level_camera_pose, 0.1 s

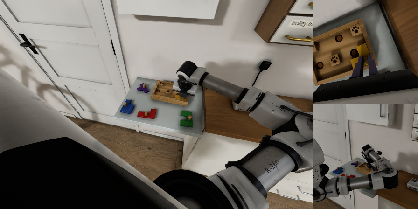R 155 468 485, 16 92 35, 92 -1 -40, 15. Camera 522, 0 75 67, 100 0 0
R539617371516592535592499460015

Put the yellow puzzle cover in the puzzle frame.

R539617371516592535592499461029
